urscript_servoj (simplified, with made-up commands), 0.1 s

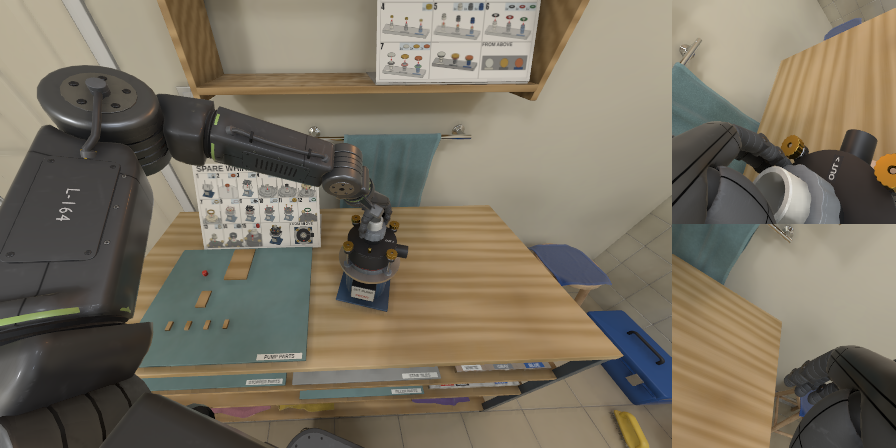R joints 27 104 -3 120 96 -72 30, 419 -385 382, 0 0 -100, 100 0 0, 81, tips 13 -10 103, 18 89 104, 3 90 105, -11 90 102, -24 88 86. L joints 121 32 -123 108 82 -41 52, 536 61 252, -1 0 -100, -87 50 1, 62, tips 13 -1 105, 20 -76 106, 5 -77 106, -8 -34 55, -18 -33 50. Torso joints 719. Base. Head 18 42. Camera 132 24 616, 71 23 -67, 31 -95 0
right: servoj([0.4795, 1.8107, -0.0564, 2.0897, 1.6715, -1.2593, 0.5157])
right: rq_move(0)
right: set_thumb([0.013, -0.010, 0.103])
right: set_index([0.018, 0.089, 0.104])
right: set_middle([0.003, 0.090, 0.105])
right: set_ring([-0.011, 0.090, 0.102])
right: set_little([-0.024, 0.088, 0.086])
left: servoj([2.1156, 0.5669, -2.1552, 1.8816, 1.4259, -0.7200, 0.9024])
left: rq_move(58)
left: set_thumb([0.013, -0.001, 0.105])
left: set_index([0.020, -0.076, 0.106])
left: set_middle([0.005, -0.077, 0.106])
left: set_ring([-0.008, -0.034, 0.055])
left: set_little([-0.018, -0.033, 0.050])
set_torso([0.719])
set_base([0.000, 0.000, 0.0000])
set_head([0.3131, 0.7314])

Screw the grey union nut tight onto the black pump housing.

right: servoj([0.4794, 1.8103, -0.0562, 2.0888, 1.6715, -1.2590, 0.5150])
left: servoj([2.1505, 0.4371, -2.1636, 1.9093, 1.2638, -1.0024, 1.5652])
left: rq_move(57)
set_base([0.000, 0.000, 0.0001])
